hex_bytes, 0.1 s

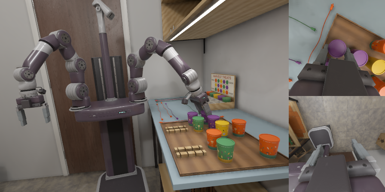R -541 217 676, 0 100 0, -99 0 -17, 94. L 308 276 777, 39 91 12, 29 0 -96, 54. Base. Camera 347, -2 20 98, 100 8 0

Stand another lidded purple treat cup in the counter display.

80080080080080080000086380B73180080080073C800800800
